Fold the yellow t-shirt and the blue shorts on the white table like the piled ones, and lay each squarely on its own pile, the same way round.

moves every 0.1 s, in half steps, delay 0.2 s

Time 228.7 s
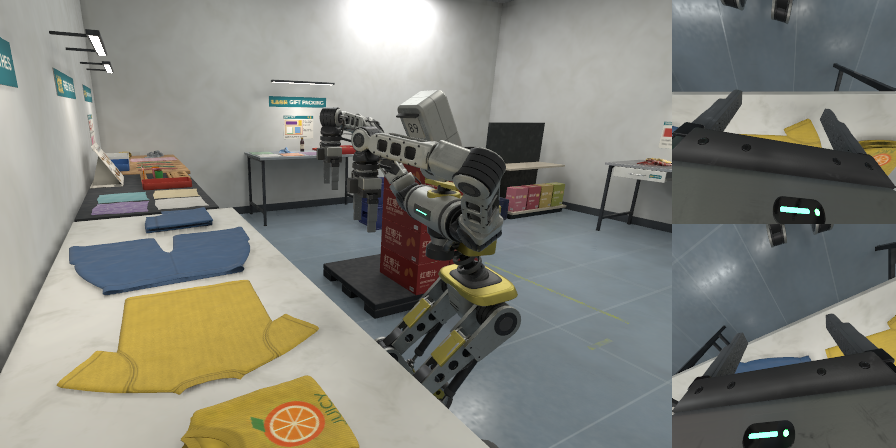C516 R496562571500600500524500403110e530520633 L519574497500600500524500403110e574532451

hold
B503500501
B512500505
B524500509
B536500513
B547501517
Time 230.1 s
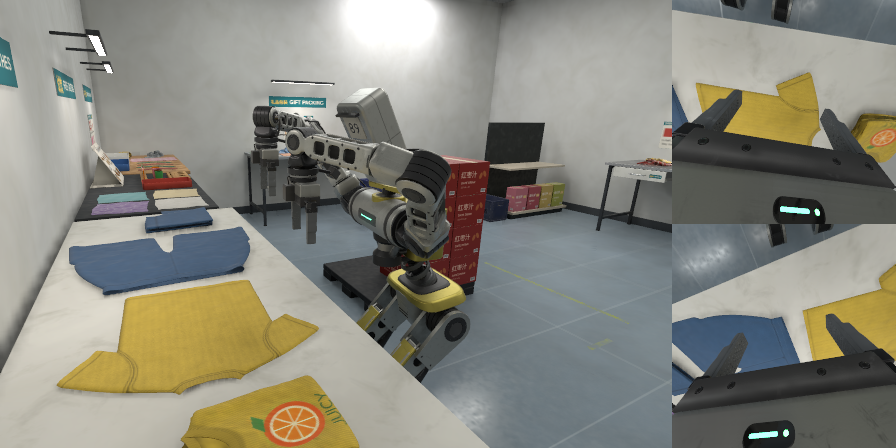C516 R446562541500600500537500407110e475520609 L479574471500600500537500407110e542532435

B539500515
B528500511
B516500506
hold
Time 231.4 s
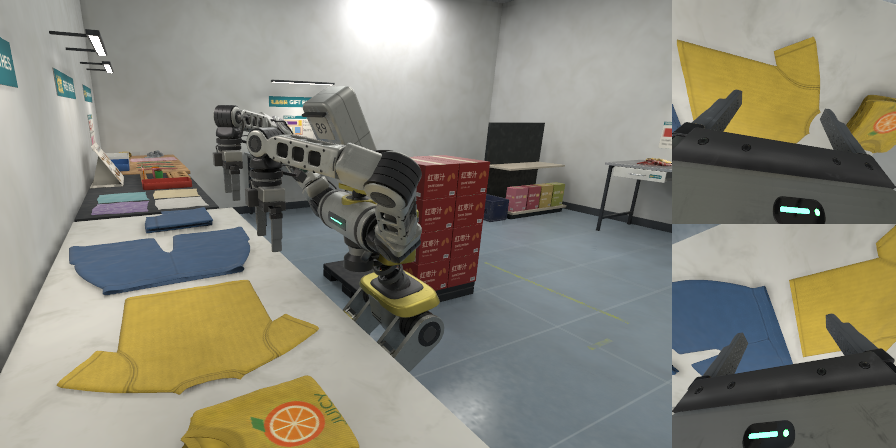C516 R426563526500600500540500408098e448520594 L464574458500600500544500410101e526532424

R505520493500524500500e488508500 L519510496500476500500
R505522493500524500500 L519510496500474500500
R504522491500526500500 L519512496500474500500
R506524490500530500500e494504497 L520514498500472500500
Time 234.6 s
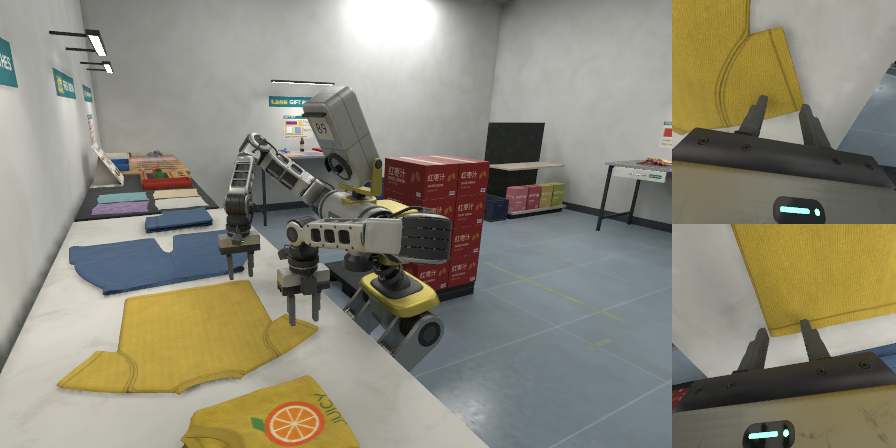C516 R432621517500600500408500460045e432534581 L483621454500600500592500540045e539555410

hold
R500502500 L498504501
R500508500 L498508501
R500512500 L498512501
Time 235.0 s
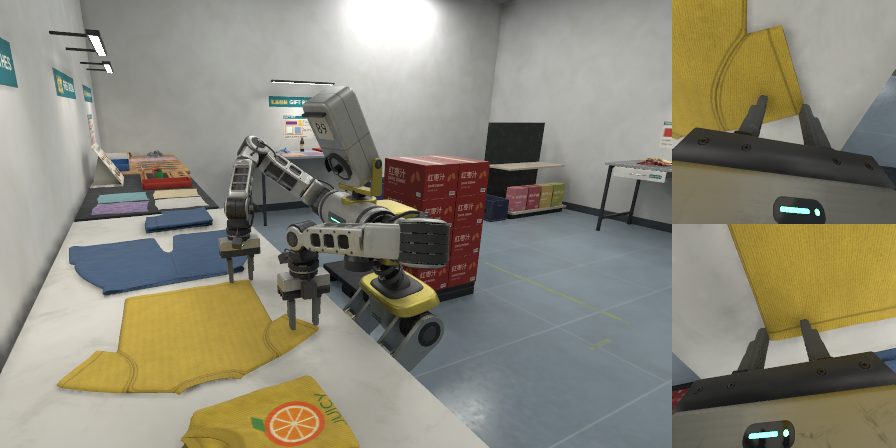C516 R432624517500600500408500460045e431536581 L483624455500600500591500540045e538557410

R499512498 L498512501
R499510498 L498510501
R500510500 L498508501
R500506500 L498506501
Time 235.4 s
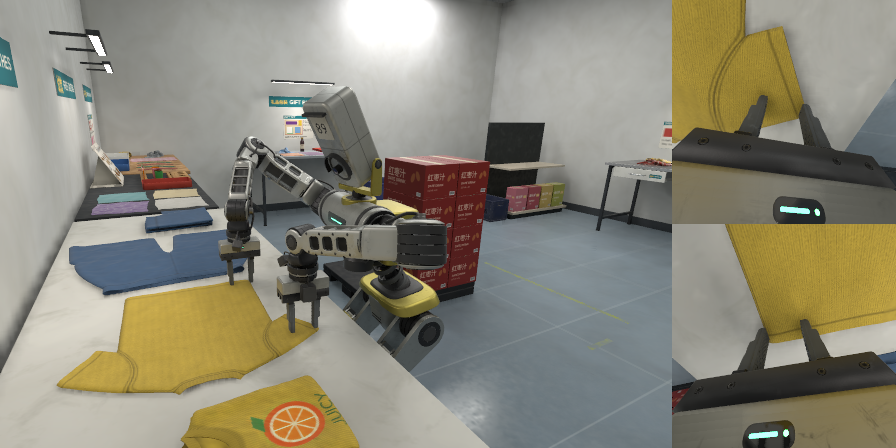C516 R431625517500600500408500460045e430536580 L483626455500600500592500540045e537557410

hold
hold
R492502498500500500497 L493504495500500500497
R485502494 L487504493
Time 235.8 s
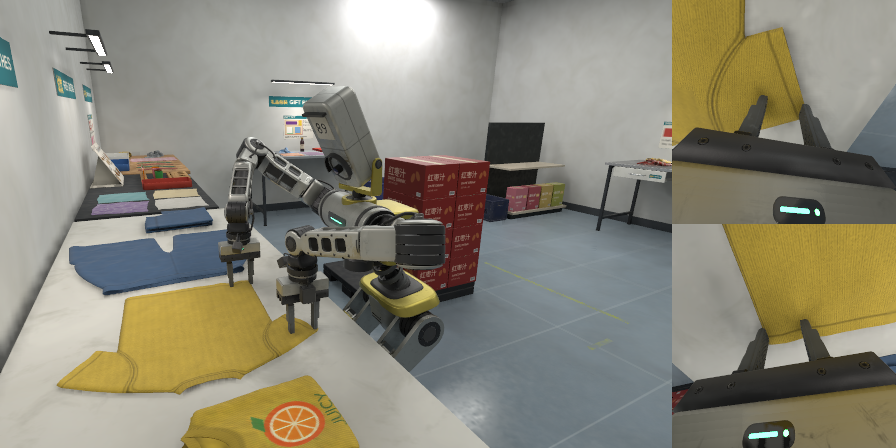C516 R431627517500600500409500460045e430537580 L482627455500600500592500540045e536557410

R489502497501500497497 L488504495500500500497
L495504498500500500497
R500502500500500500497 L499502498500500500497
L499502498500500500497
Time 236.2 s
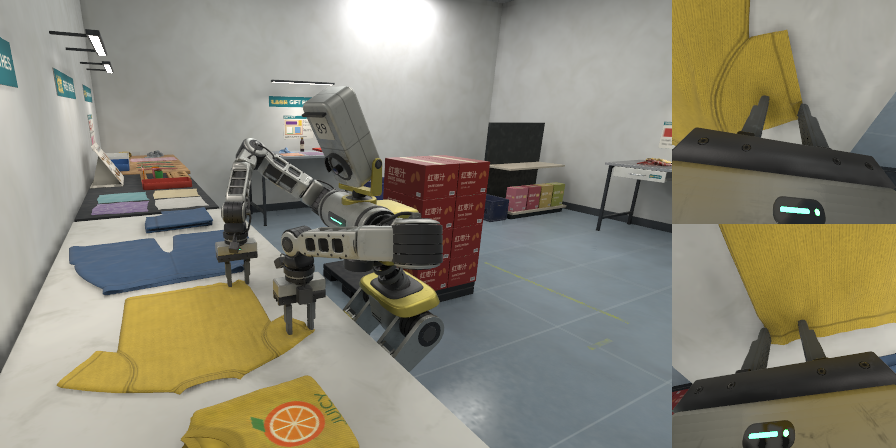C516 R429627516500600500409500460039e430538580 L481627454500600500592500540040e535557410

R500502500500500500497 L499504498501500502497
L500504500500500500497
R500502500502500499497 L500504500500500500497
L500504500500500500497
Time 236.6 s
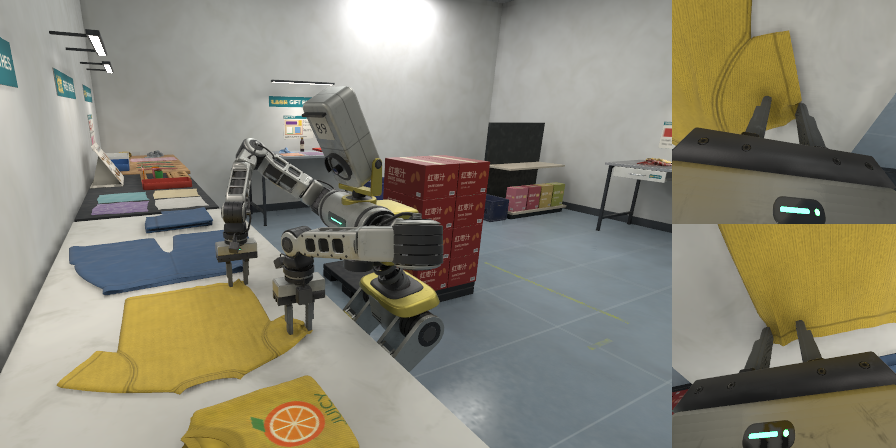C516 R429627516500600500409499460033e430538580 L480627454500600500592500540034e536557410

R502502499500500500497 L502504499500500500497
L502504499500500500497
R500502500500500500497 L500504500500500500497
L500504500500500500497
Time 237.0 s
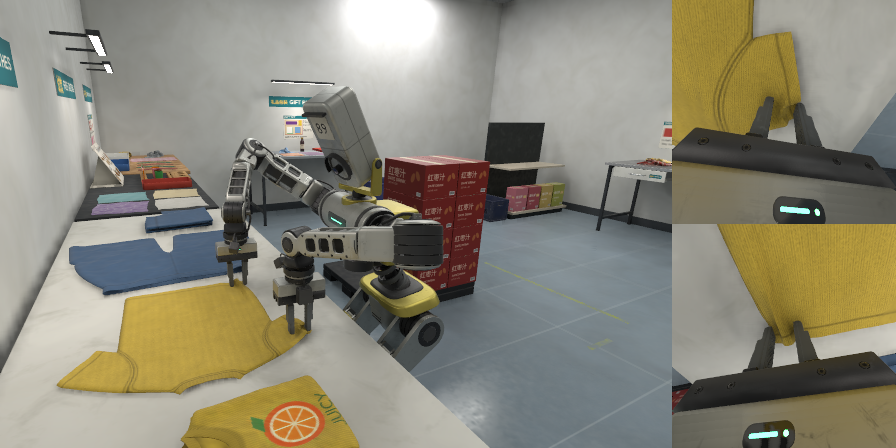C516 R429627516499600500409499460027e430538580 L481627454500600500592500540028e536557410

R500502500501500497497 L500504500500500500497
L500504500500500500497
R500502500500500500497 L500504500500500500497
L502504499499500498497
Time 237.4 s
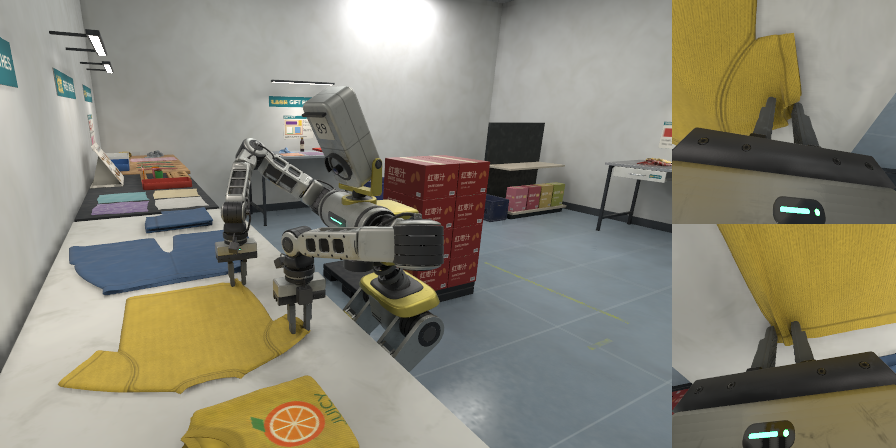C516 R429627516500600500409500460021e430538580 L480627454500600500592500540024e536557410

R501502502500500500497 L502504499499500498497
L500504500500500500497
R500502500500500500497 L500504500500500500497
L500504500500500500497
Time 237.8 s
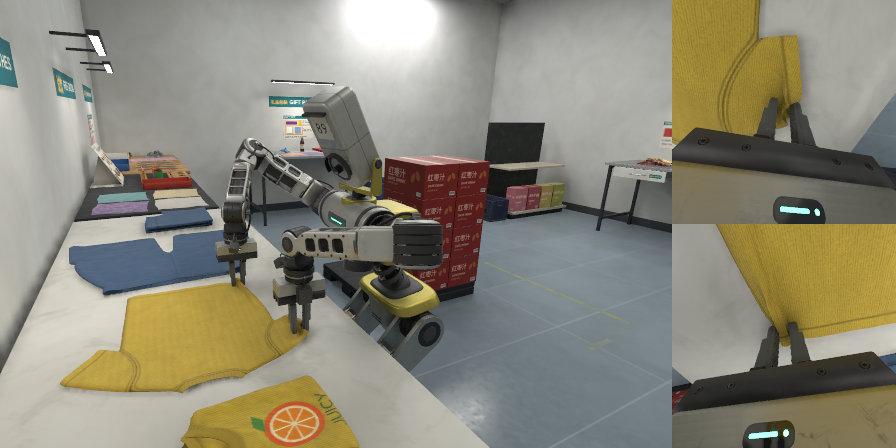C516 R429627516500600500409500460016e430538580 L481627454500600500592500540018e536557410

R500502500502500499497 L500504500500500500497
L502504499500500500497
R502504499500500500497 L502504499500500500497
L500504500500500500497
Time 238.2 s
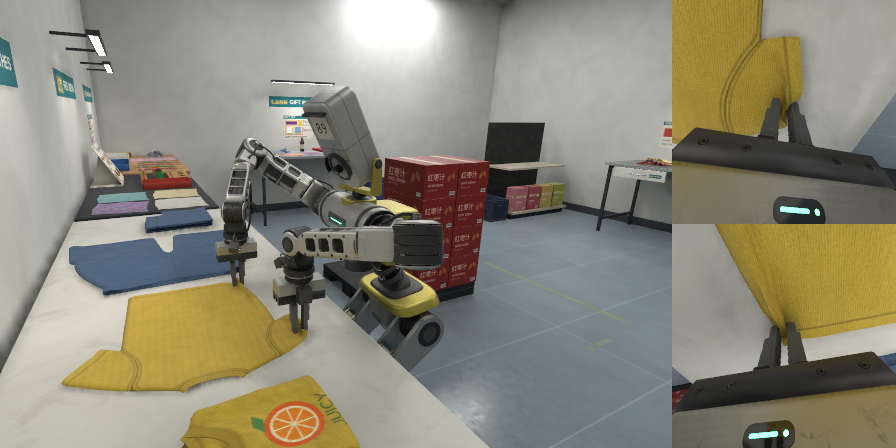C516 R429626516500600500409500460010e430538580 L480627454500600500592500540013e536557410

R500502500499500498497
L500504500499500498497
hold
hold
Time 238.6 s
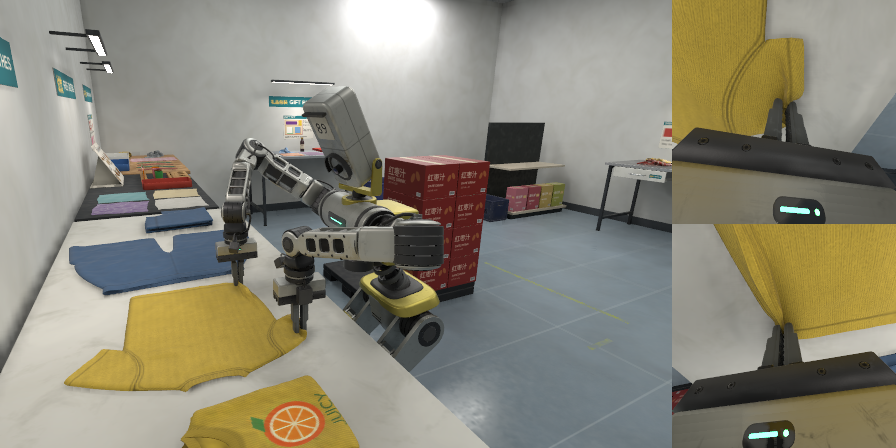C516 R429627516500600500409500460003e430538580 L480627454500600500592500540004e536557410

hold
R500504500500500500506
R500502500 L499498498500500500506
R500500500 L499490498
R500496500502500499500 L497480499
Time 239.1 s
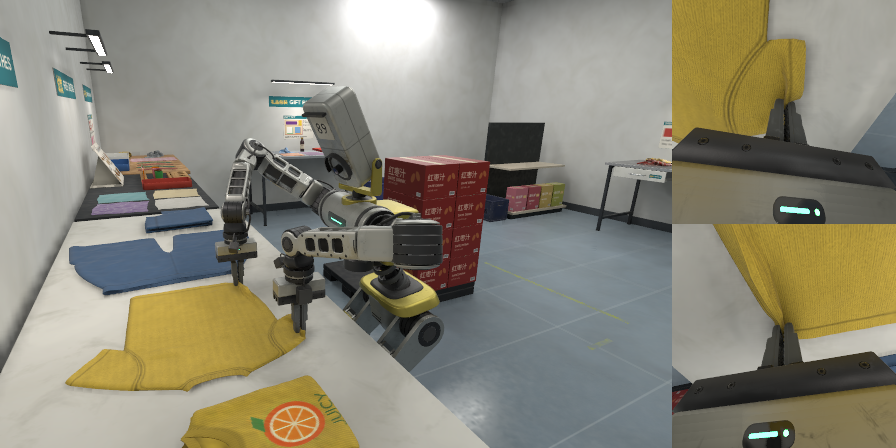C516 R429627516500600500409500459004e429538580 L480626454500600500591500540004e535557410

R499494498 L495472498
R497492499501500497500 L493470495501500497500
R497492499503500496500 L490470494e497482506
R496492497502500495500 L484468493501500497500
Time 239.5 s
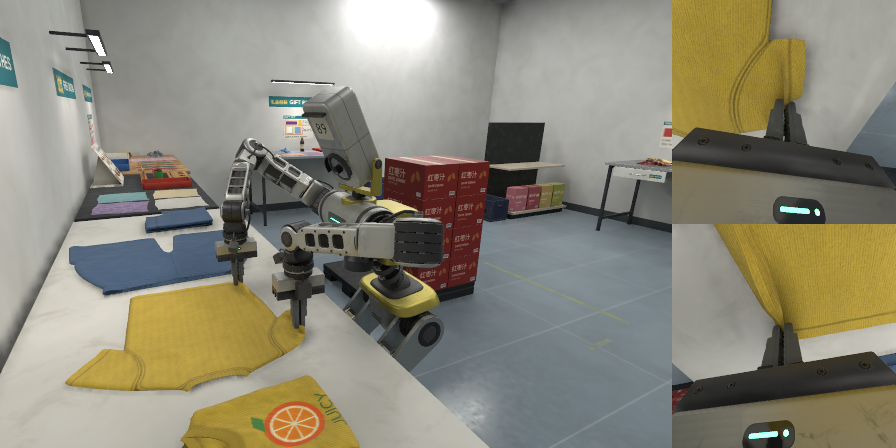C516 R429626516501600500409501459004e430538580 L480624454500600500591500540004e536556410

R496490497503500494500 L479468491503500496500
R495490498504500491500 L474468490504500495500
R494490497504500491500 L470470487502500495500
R491490496505500488500 L466470485502500495500
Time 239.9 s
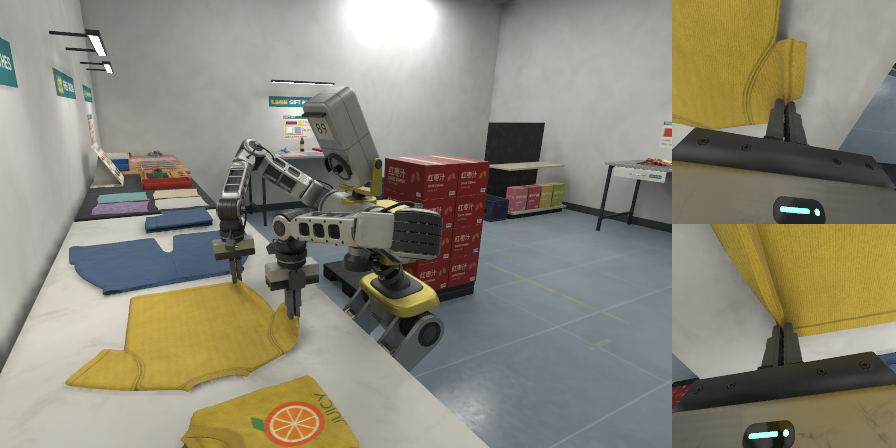C516 R429624516504600502409505460004e429538580 L477616452502600501591497540004e535553411

R489490497507500487500 L461472483502500492500
R489492497507500487500 L456474479504500491500
R490492494506500485500 L451478477504500491500
R490492494506500483500 L448482477504500491500e454486517
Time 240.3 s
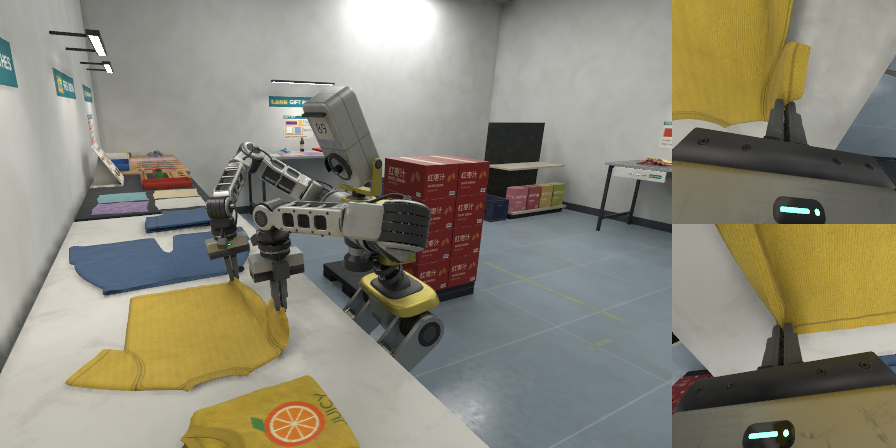C516 R427622515513599506409514460004e428541579 L469609449507600503591492540004e529550413

R488494495508500482500 L448488477504500491500e449488520
R488496495509500483500 L447492475504500491500
R487496493509500483500 L445496476504500491500
R487496493508500482500 L445502476504500491500
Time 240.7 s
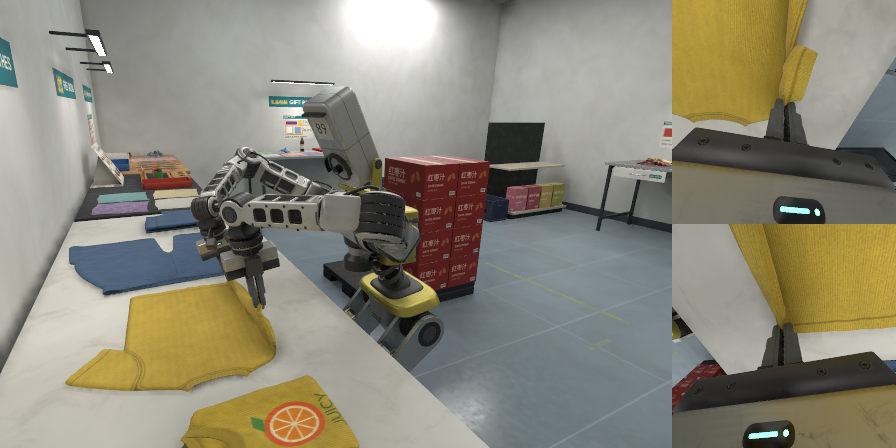C516 R424620514525596511412527461004e426545575 L458605444514599506590484540004e518547417

R488498495506500483500 L448508477504500491500
R488500495507500484500 L451512477502500492500
R488502495508500486500 L453516478502500492500
R491504496507500487500 L457520481503500494500
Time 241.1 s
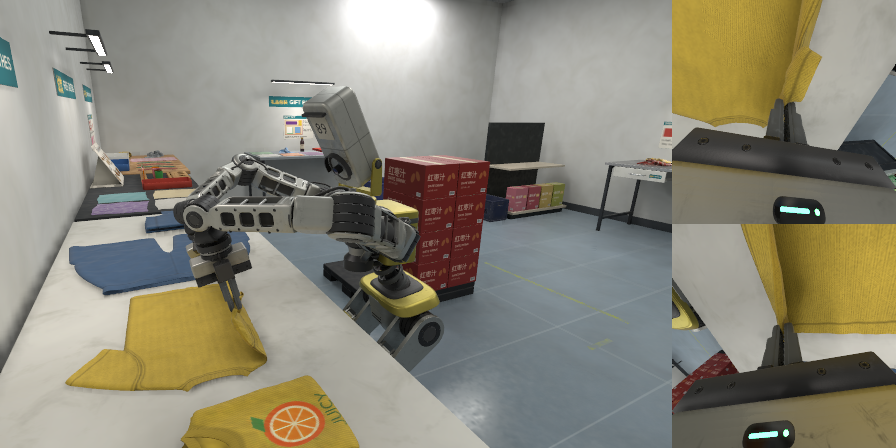C516 R422619513537592516416540463004e424550570 L447605439522597510589476539004e506549421

R494504497505500488500 L462524482503500494500
R494504497503500489500 L467526486502500495500
R494506497504500491500 L473528488500500496500
R495506498505500493500 L477528488501500497500
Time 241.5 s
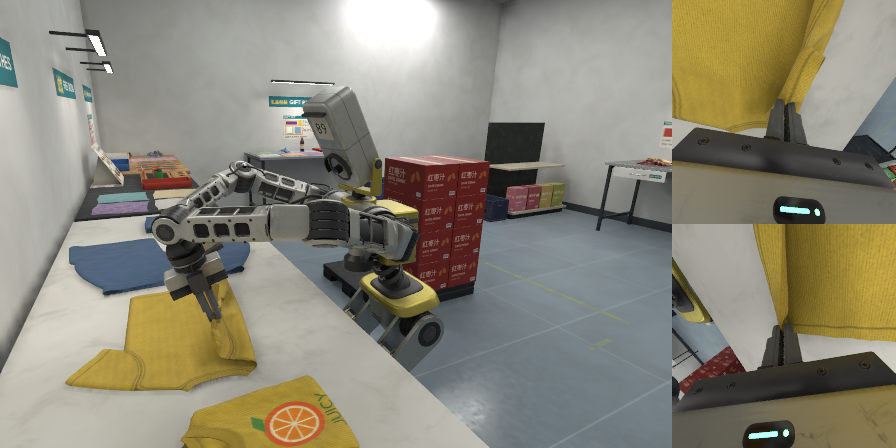C516 R420620512546586520421550465004e423555565 L437609435527595513587470539004e494554427

R496506497503500494500 L481528490501500497500
R496506497 L485528494501500497500
R497506499501500497500 L491528496
R498506501 L494526497
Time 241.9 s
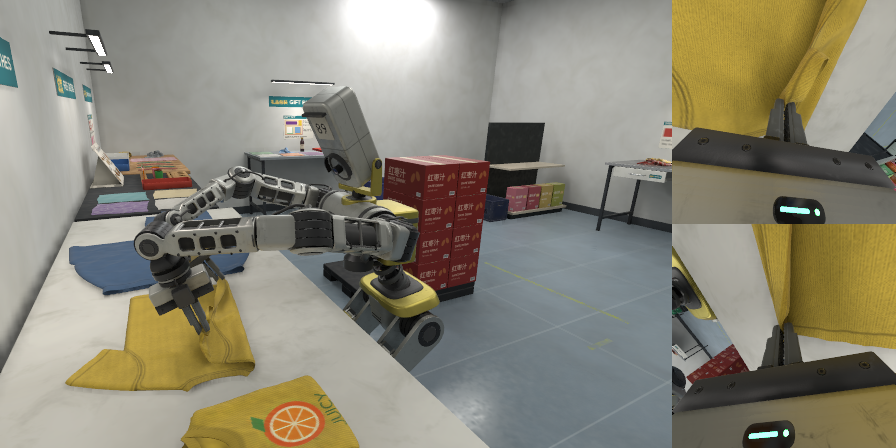C516 R418621511551583522424556466004e423559561 L432615433530594513586467538004e487559431

R500506500502500499500 L496526497
R500504500 L497520499
R500502500 L499510498502500499500
hold
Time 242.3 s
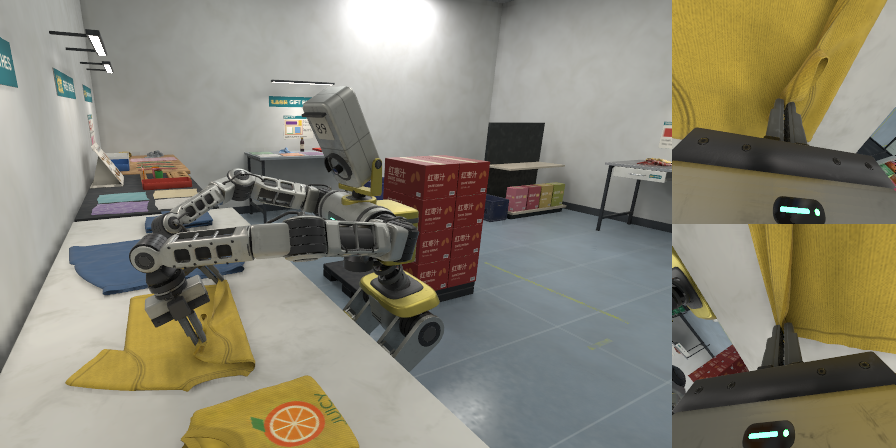C516 R418622511552582523425557467004e423560560 L430621432531594513586466538004e485563432

hold
hold
hold
hold
L504500503
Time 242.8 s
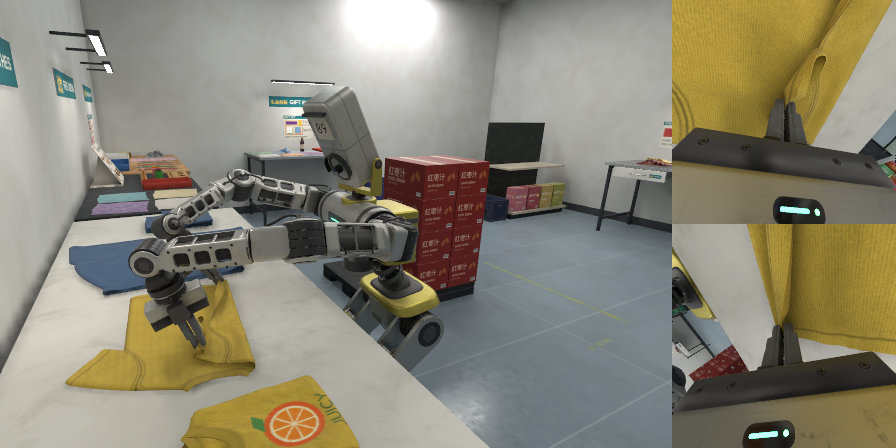C516 R418622511552582523425557467004e423560560 L430622432531594514586466538004e484564432

L507502505
L512502505
L514502504e511486491
L511502503e510488494
L509502504
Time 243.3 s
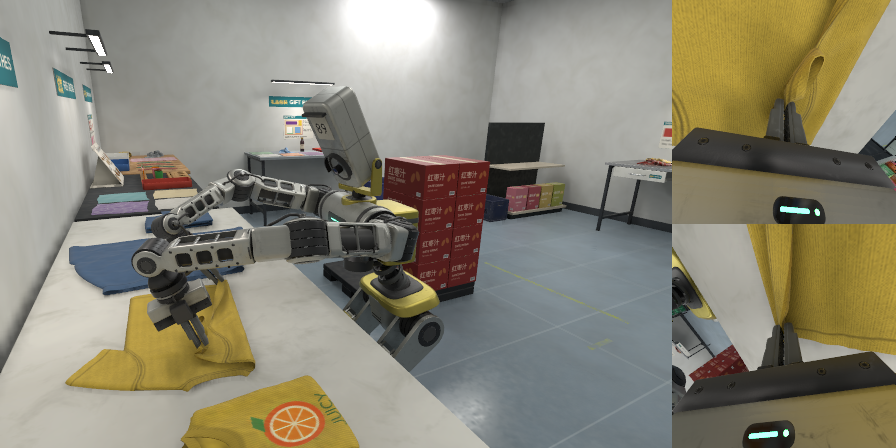C516 R418622511552582523425557467004e423560560 L432623433531594514586466538004e486563431

L505502502
hold
hold
hold
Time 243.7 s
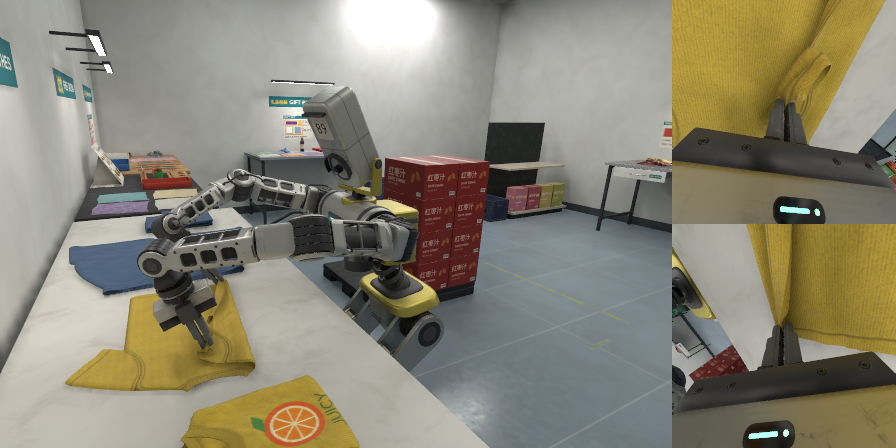C516 R418622511552582523425557467004e423560560 L434623433531594514586466538004e488562429

hold
R497500499499500503518 L500500500498500501518
R496500497497500506500e504484503 L497498499497500504500
R495498498494500510500 L494498497497500506500
R494496497495500512500 L494498497497500506500
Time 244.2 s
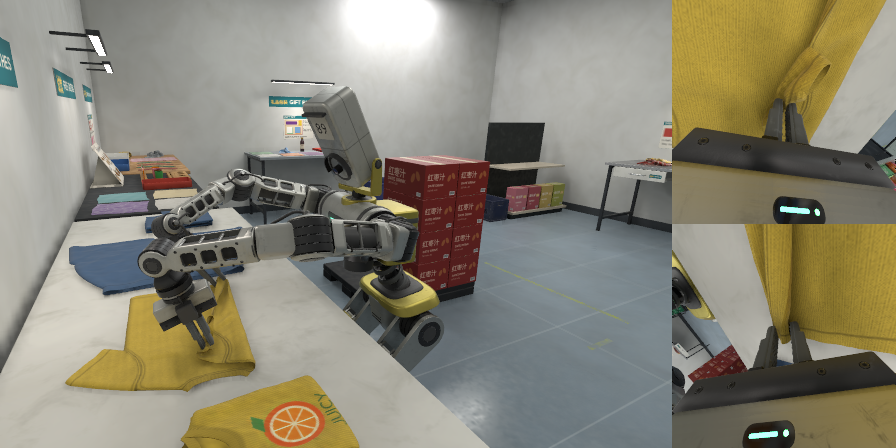C516 R418622511551583523424556467022e423560560 L434623433531594513586467538020e488561429

R495498498494500510500 L495498498497500506500
R496498497496500509500 L496498497498500505500
hold
hold
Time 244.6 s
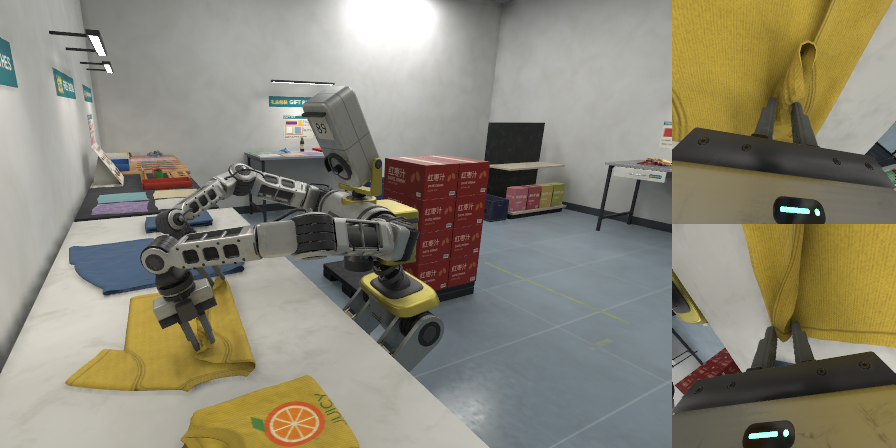C516 R417622511545587520420549465022e423556562 L432623433527596511587471539022e489560428

hold
L500498500
hold
hold
hold
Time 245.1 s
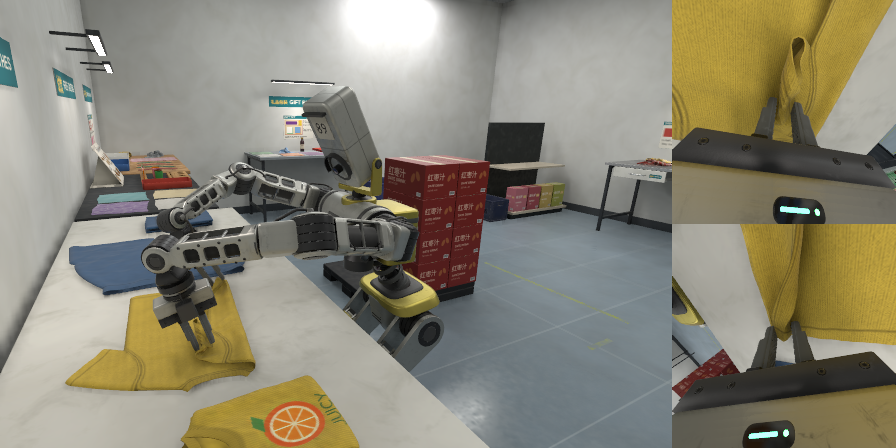C516 R416622511543588519419547465022e423555563 L432622432525596511588472539022e490560428

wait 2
R497500499497500504500 L495502498497500504500
R494500497496500509500 L489502497497500506500
R491500496495500512500 L485502494497500506500
R488500495493500513500 L483502494496500509500
R485502494493500516500 L480504493494500510500
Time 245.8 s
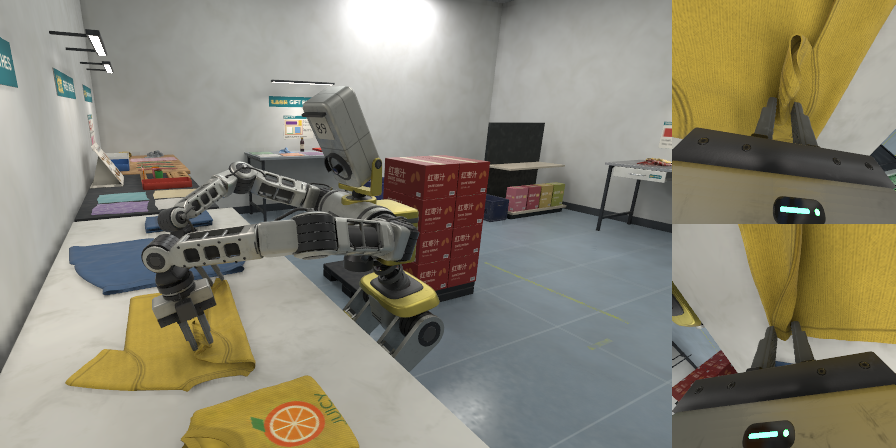C516 R416622510541589518418545464022e424555564 L431623432524597510588474539022e490560428

R484500493493500516500 L476502490495500512500
R482500492492500518500 L474502490495500512500
R482502492492500518500 L473500488495500512500
R479502491492500518500 L468500488495500512500
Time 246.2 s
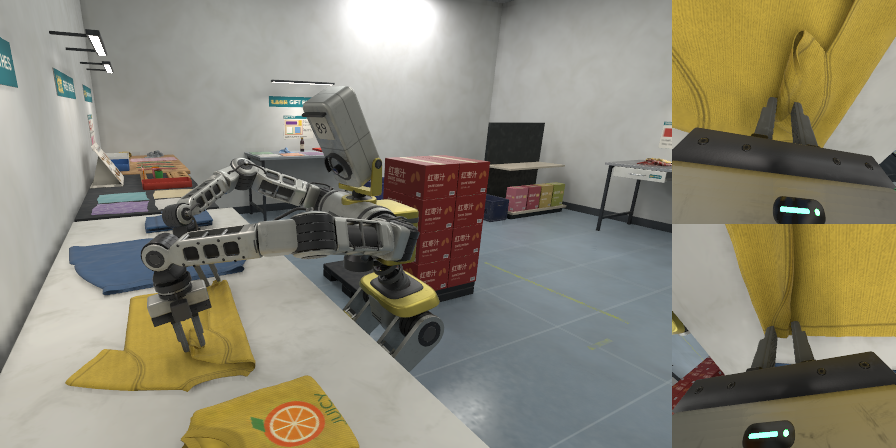C516 R413622509532594514414535462022e424552566 L427623431517598507590481540022e489560428

R475502489490500519500 L464500486493500513500
R473504488491500521500 L463500487493500513500
R473502488491500521500 L464500486495500512500
R472502486490500519500 L469498485496500509500
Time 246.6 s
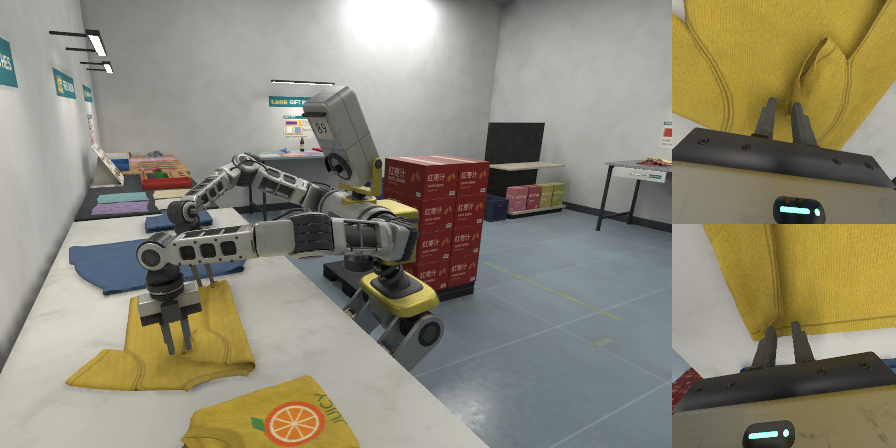C516 R408622507517598507410518460022e425549568 L420623428507600503591492541022e488561430

R470500487491500517500 L474494490497500506500
R470494487495500512500 L477486492
R472486486 L480480493
R473478488 L484476493
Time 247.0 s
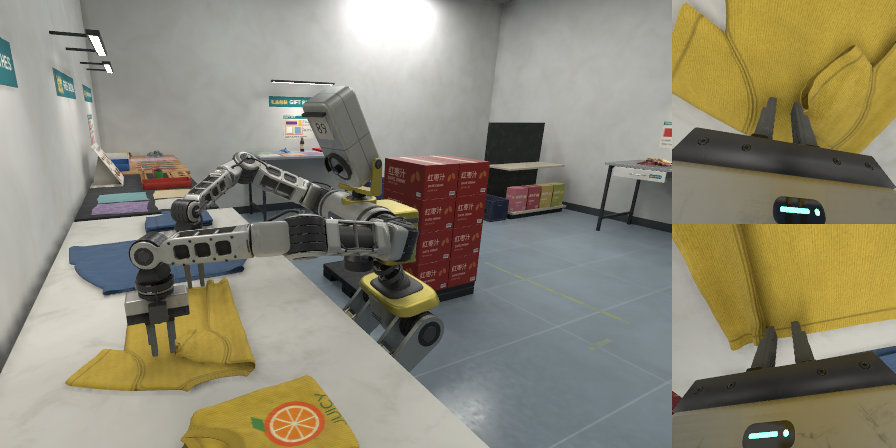C516 R403623504504600501409504459022e425548569 L414623425501600500591499541022e484562433

R474472487 L487474493
R477470488 L490474494
R481474490 L493478495
R488484495 L495488498
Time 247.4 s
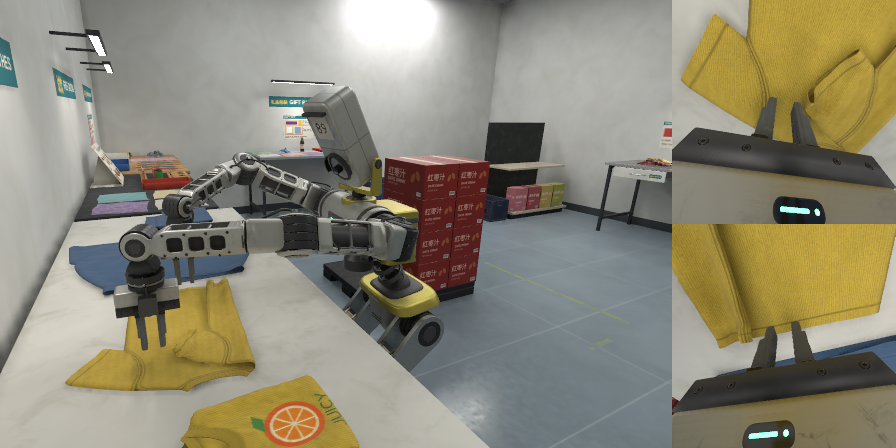C516 R396618502500600500409500459022e426548565 L409618424500600500591500541022e480563438

hold
L500500500
hold
hold
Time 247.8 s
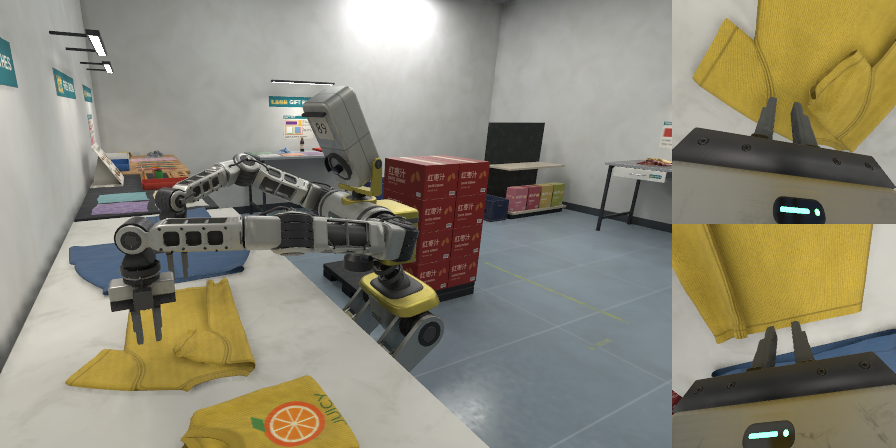C516 R393615500500600500409500459022e426549563 L408615423500600500591500541022e478563440

hold
B502500499
B504500498
B505500497
B506500496
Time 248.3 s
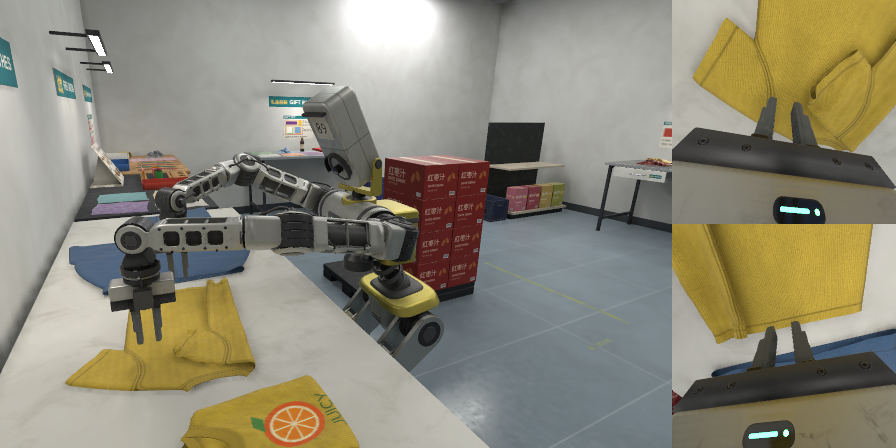C516 R393615500500600500409500459022e426549563 L408615423500600500591500541022e478563440

B508500495
B509500495
B510500495
B510500495
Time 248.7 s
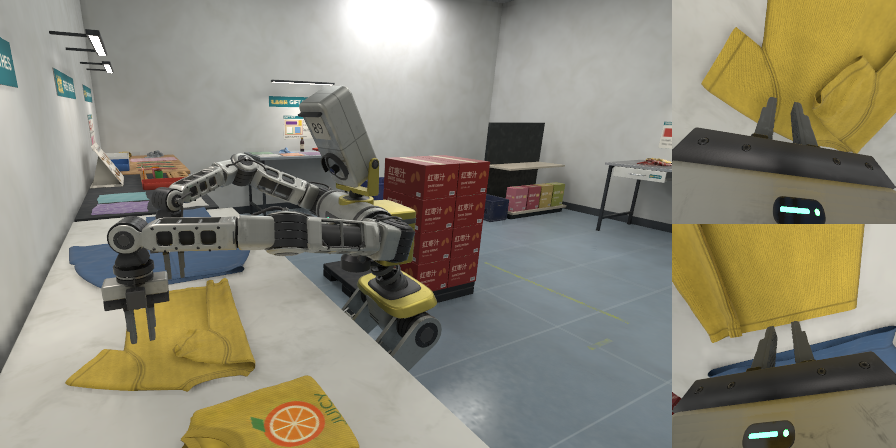C516 R391615501500600500408500460022e424548563 L405615423500600500592500540022e475563440

B510500494
B510500494
B510500494
B510500495
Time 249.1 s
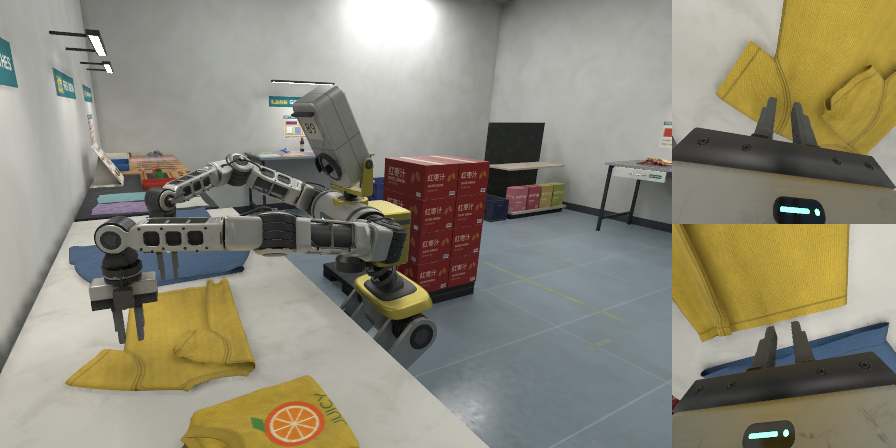C516 R386615501500600500407500462022e420548563 L399615423500600500592500538022e469563439

B509500496
B507500496
B506500496
B505500497
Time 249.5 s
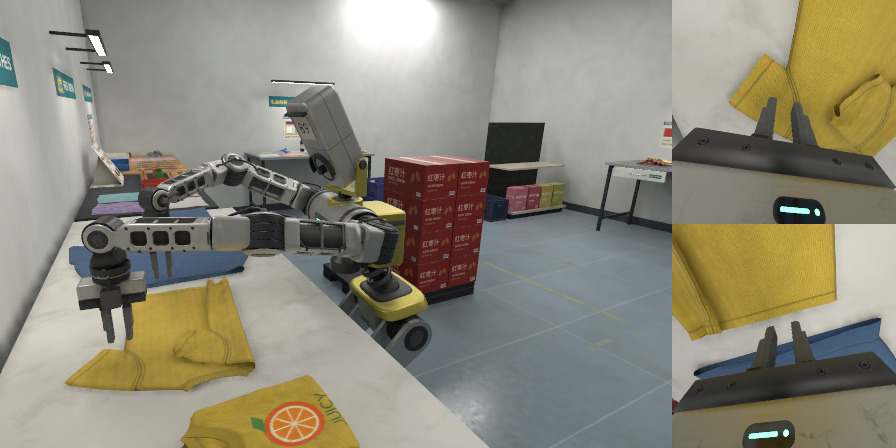C516 R382615502500600500407500463022e417548563 L394615424500600500593500537022e464563438

B504500498
hold
hold
hold
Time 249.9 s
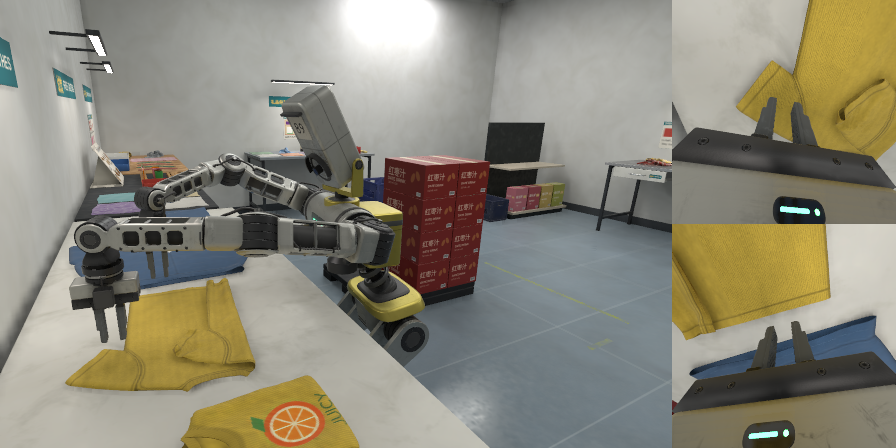C516 R379615502500600500407500464022e415549563 L390615424500600500593500536022e461563437

hold
hold
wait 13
R496500493500500500523 L497500499497504502523
R490500487 L496500497493508504500
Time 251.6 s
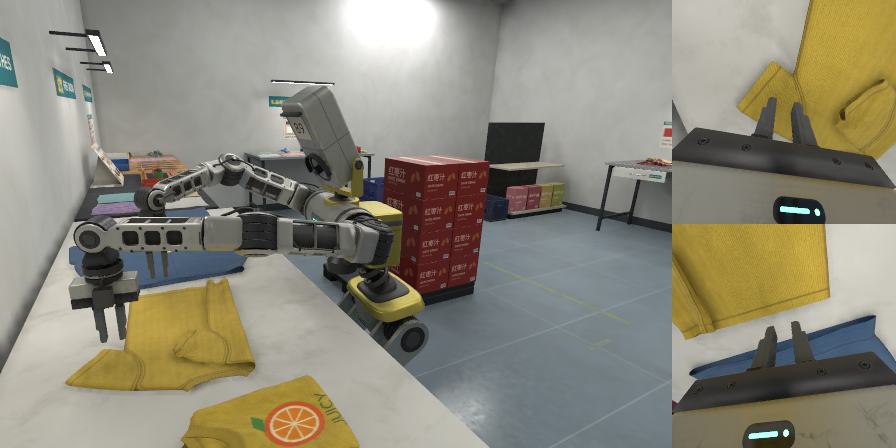C516 R379615502500600500407500464022e415548563 L390615424500600500593500536022e461563437

R487502482500498500500 L494500494490512506500
R485504478 L493502492488514507500
R485504477500498500500 L492504491487516505500
R485504477500498500500 L491504489485516506500
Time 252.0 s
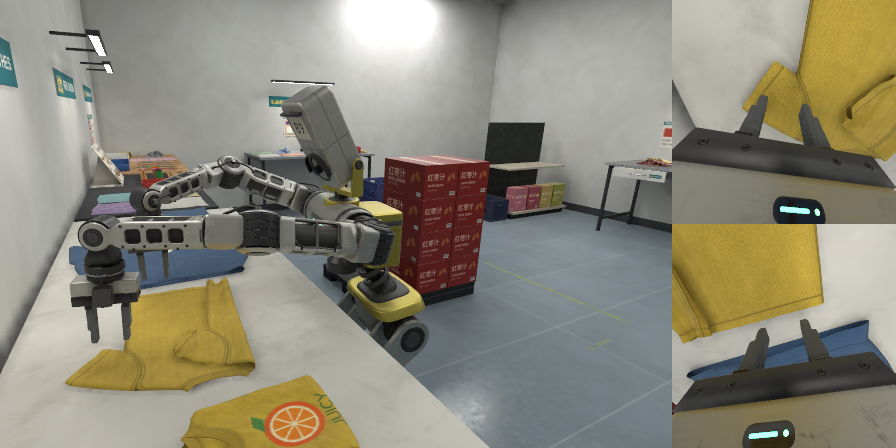C516 R377615499500600500407500464045e415550560 L389615423496600494595505529045e462561436

R485506477 L490504487483518507500
R485508478500498500500 L488504484484520504500
R486510480500496500500 L486508476482522496500
R486512483 L483510470479524491500
